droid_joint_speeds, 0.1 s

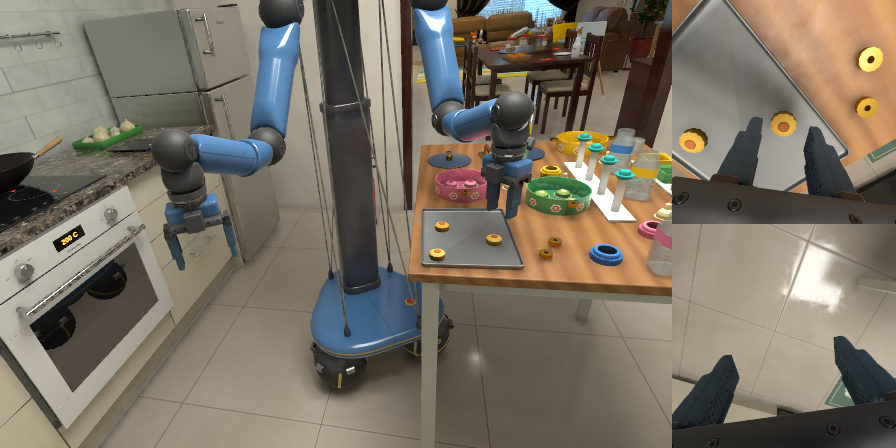R joints 37 29 85 0 -114 -37, 491 -525 113, 0 0 -100, 0 100 0, 94. L joints -10 24 88 0 -112 -70, 564 130 87, 1 0 -100, 98 18 1, 43. Torso joints 716. Base. Camera 1212 -440 519, -85 23 -48, 31 95 -10

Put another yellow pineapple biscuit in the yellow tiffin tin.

[0.00, 0.00, 0.01, 0.00, 0.00, 0.00, 0.00, -0.07, 0.00, -0.31, 0.00, 0.31, 0.07, 0.55, 0.000, 0.000, 0.000, 0.00]
